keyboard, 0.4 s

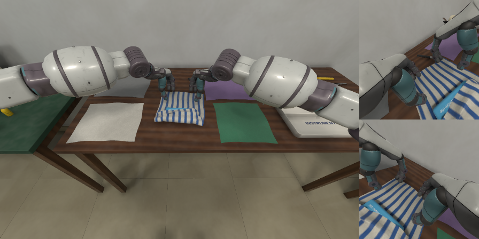R 79 448 579, -20 98 1, -18 -4 98, 60, tips 21 18 153, 30 98 155, 6 98 155. L -58 449 589, 20 98 -2, -33 5 -94, 60, tips 21 -18 153, 30 -98 155, 5 -98 154. Base. Head 0 49. Camera 1323, 0 75 66, 100 0 0

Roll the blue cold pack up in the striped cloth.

R> d10 f8 w24 i1 e1 l4 x5 thumb 1 3 0 index 0 -2 0 middle 0 -2 0 L> a8 f8 w27 i1 q3 j5 x5 thumb 0 -4 0 index 0 2 0 middle 1 1 0
